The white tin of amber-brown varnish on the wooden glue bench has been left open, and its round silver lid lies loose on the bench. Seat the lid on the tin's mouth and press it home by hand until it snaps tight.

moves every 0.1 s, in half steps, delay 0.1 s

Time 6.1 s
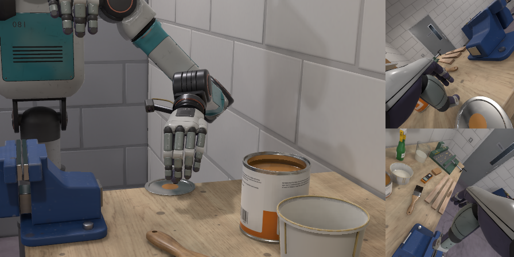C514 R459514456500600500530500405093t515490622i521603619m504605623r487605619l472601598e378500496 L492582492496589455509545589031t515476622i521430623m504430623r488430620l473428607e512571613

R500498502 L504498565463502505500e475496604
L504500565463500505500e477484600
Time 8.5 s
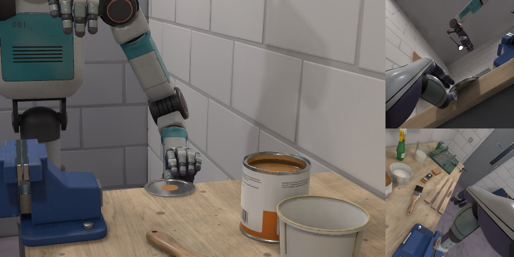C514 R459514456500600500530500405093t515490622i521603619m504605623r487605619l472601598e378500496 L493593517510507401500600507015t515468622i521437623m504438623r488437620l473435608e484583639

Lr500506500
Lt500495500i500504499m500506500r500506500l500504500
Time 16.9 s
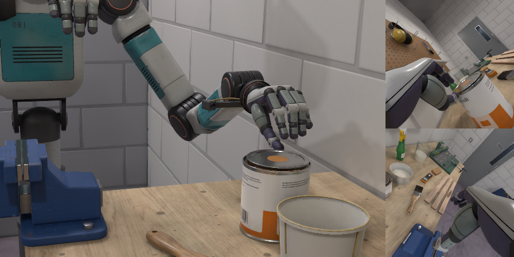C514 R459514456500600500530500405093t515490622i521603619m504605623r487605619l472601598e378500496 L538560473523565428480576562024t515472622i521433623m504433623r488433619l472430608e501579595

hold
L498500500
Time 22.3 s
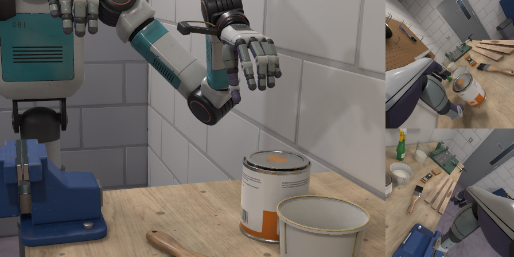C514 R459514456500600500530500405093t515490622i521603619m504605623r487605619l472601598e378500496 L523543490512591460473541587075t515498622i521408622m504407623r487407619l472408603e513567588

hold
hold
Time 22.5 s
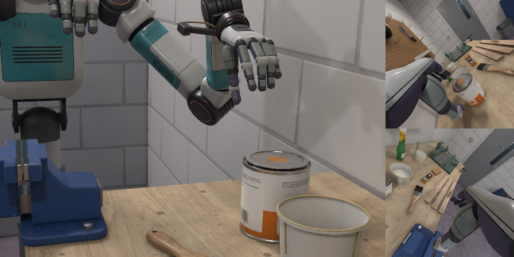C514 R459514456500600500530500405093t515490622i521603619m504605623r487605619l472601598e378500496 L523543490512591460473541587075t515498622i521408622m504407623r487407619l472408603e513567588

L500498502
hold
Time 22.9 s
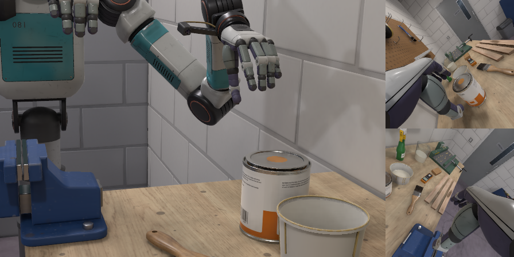C514 R459514456500600500530500405093t515490622i521603619m504605623r487605619l472601598e378500496 L523543490512591460473541587075t515498622i521408622m504407623r487407619l472408603e513567589

hold
hold
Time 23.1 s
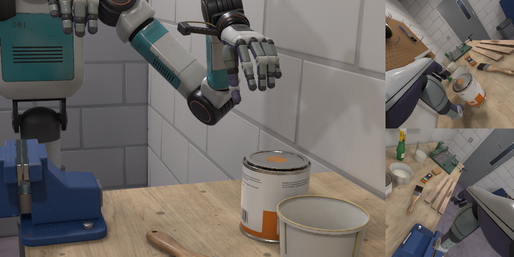C514 R459514456500600500530500405093t515490622i521603619m504605623r487605619l472601598e378500496 L523543490512591460473541587075t515498622i521408622m504407623r487407619l472408603e513567589

done
